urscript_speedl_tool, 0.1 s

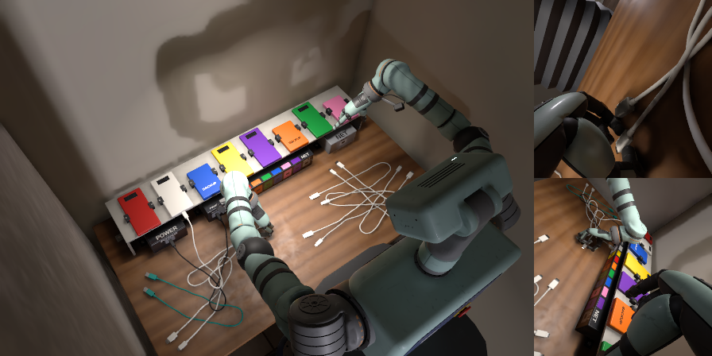R 277 1027 863, -3 100 8, -94 0 -34, 61, tips 13 -11 103, 13 89 104, 5 37 62. L 24 1276 639, 21 96 20, -69 0 72, 7, tips 14 -25 89, 15 -53 90, 6 -37 61. Base. Camera 2074, 2 84 54, 100 -2 0

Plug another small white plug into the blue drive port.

speedl(in_tool([0.000, 0.000, 0.000, 0.00, 0.00, 0.00]), a=5) # right
rq_move(64) # right
set_thumb([0.000, 0.000, 0.000]) # right
set_index([0.000, 0.000, 0.000]) # right
set_middle([0.000, 0.000, 0.000]) # right
speedl(in_tool([0.000, 0.000, 0.000, 0.00, 0.00, 0.00]), a=5) # left
rq_move(255) # left
set_thumb([0.002, -0.014, -0.002]) # left
set_index([0.000, 0.000, 0.000]) # left
set_middle([0.000, 0.000, 0.000]) # left
set_base([0.000, 0.000, 0.00])
